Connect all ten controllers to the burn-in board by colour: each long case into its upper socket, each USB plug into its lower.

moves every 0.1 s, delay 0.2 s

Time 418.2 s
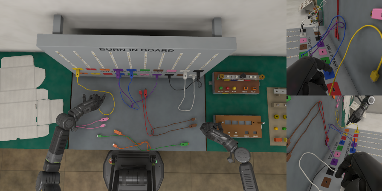C582 R594782248501559581400500501017t517525607i517569608m507544575r490540566l479540559e621730137 L437798284502560580400501501069t515510623i515397624m507456574r490460566l479460559e390773175

L500534500t500490488i501512484
L500531500501500500500t501489485i501511489
L499526500t501490488i501510495
L499520500t501488493i501508499
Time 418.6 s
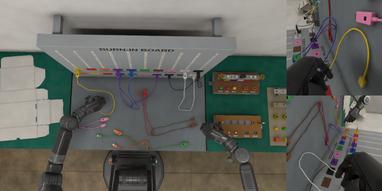C582 R594782248501559581400500501017t517525607i517569608m507544575r490540566l479540559e621730137 L438808283502559580400500502039t515492618i516420613m507456574r490460566l479460559e392775173

L499512500t500493498i500501499
Lt500496499i501506498m500500499r500500499
Lt500502500i500501500m499500500r499500500
Lt500499500r500500501
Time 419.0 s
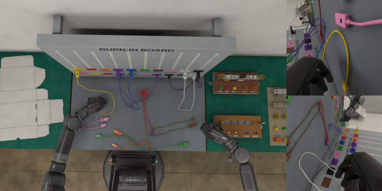C582 R594782248501559581400500501017t517525607i517569608m507544575r490540566l479540559e621730137 L438817283501559581400500502020t517478607i517430608m507456574r490460566l479460559e395777173

Li500500501m500500501r500500501
L499503500t500496499i500504499m500500498r500500498l500500499
L499510500500501500500t501497500i501505500m500500501r500500499l500501500
L500514500t501496500i501505500m500500501
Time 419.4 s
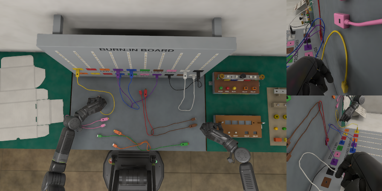C582 R594782248501559581400500501017t517525607i517569608m507544575r490540566l479540559e621730137 L438817283501559581400500502018t516477607i517431608m506456574r490460566l479460559e395777173

L500514500500501500500t501496500i501504500r500500501l500500501
L500510501i500505500
L499505500t500497500i500505500
Lt500497500i500504500
